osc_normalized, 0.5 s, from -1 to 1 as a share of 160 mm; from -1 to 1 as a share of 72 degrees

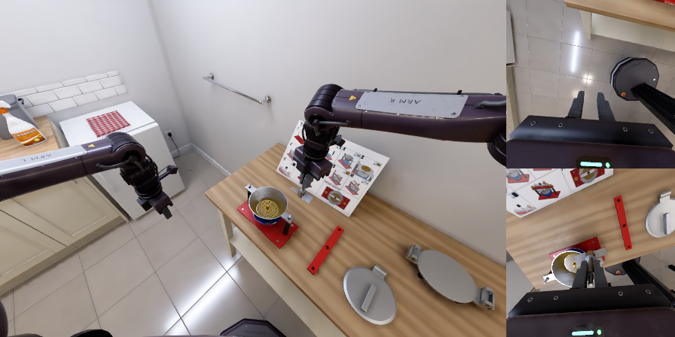R 544 -138 275, 0 0 -100, -83 -56 0, 11. L 453 341 177, 0 -1 -100, -57 -82 0, 24. Base. Head 4 45. Camera 138 7 735, 71 5 -71, 7 -100 0

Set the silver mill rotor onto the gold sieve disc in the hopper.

[0.081, 0.590, -0.384, 0.002, -0.003, -0.007, 1.00, 0.000, 0.004, -0.001, 0.000, 0.000, 0.000, 0.57, 0.000, 0.000, 0.000, 0.000, 0.000]
